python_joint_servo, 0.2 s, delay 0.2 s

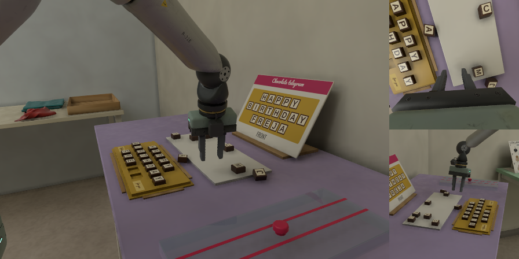R joints 1 41 22 90 -4 45 -61, 608 190 62, 6 22 -97, 98 -19 2, 36. Torso joints 512. Camera 325 -421 322, 35 90 -27, 93 -38 -4
arm.servo_j([0.016, 0.711, 0.386, 1.567, -0.071, 0.786, -1.068])
arm.gripper.move(0.036)
torso.move(0.512)

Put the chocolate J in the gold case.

arm.servo_j([0.161, 0.876, 0.417, 1.307, -0.015, 0.879, -1.202])
